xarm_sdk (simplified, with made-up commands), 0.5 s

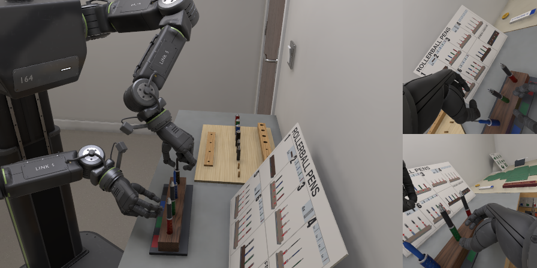R 519 -9 74, 57 63 -53, 73 -68 -1, 26, tips 13 19 104, 19 58 105, 5 58 105, -8 35 51, -18 33 46. L 543 53 159, 1 9 -100, -99 -16 -3, 11, tips 15 -23 90, 14 -57 91, 6 -36 62, -8 -34 52, -18 -33 48. Base. Camera 977 -480 616, -51 73 -46, 81 58 2
right.set_servo_cartesian([519.4, -9.1, 73.7, -179.4, -58.0, 46.8])
right.set_gripper_position(278)
right.move_thumb(12.6, 19.1, 104.5)
right.move_index(19.5, 57.8, 104.8)
right.move_middle(5.4, 58.4, 105.1)
right.move_ring(-8.3, 34.6, 50.9)
right.move_little(-18.2, 32.9, 46.1)
left.set_servo_cartesian([542.6, 53.3, 158.9, -178.5, 4.8, -80.7])
left.set_gripper_position(120)
left.move_thumb(14.7, -22.6, 90.1)
left.move_index(14.3, -56.9, 91.3)
left.move_middle(5.6, -36.2, 61.6)
left.move_ring(-8.4, -33.8, 51.9)
left.move_little(-18.0, -33.0, 48.1)
base.move(0.0, 0.0, 0.0)

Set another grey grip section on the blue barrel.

right.set_servo_cartesian([486.2, 39.3, 72.8, -179.3, -58.0, 46.2])
right.set_gripper_position(275)
right.move_thumb(12.6, 20.1, 104.5)
right.move_index(19.5, 58.1, 104.8)
right.move_middle(5.4, 58.9, 105.1)
right.move_ring(-8.2, 33.1, 54.7)
right.move_little(-18.2, 33.9, 49.1)
left.set_servo_cartesian([537.1, 176.1, 140.2, -179.4, 3.1, -86.9])
left.set_gripper_position(118)
left.move_thumb(14.5, -22.6, 89.9)
left.move_index(14.1, -56.8, 91.3)
left.move_middle(5.6, -36.4, 62.2)
left.move_ring(-8.4, -34.8, 54.9)
left.move_little(-17.3, -33.2, 49.7)
base.move(0.1, 0.0, 0.0)
